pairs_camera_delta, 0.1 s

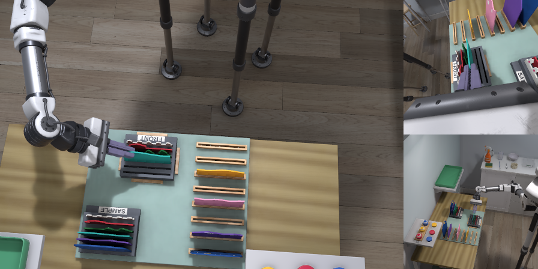R -183 45 1170, 77 25 59, -7 95 -32, 3. Base. Camera 1234, 0 -31 -95

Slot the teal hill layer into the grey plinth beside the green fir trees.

position x=-1 y=+0 z=+3 rotation rx=-0.5 ry=+0.5 rz=-0.2 grip=+4 | base forward=+0 left=+0 turn_left=+0.0
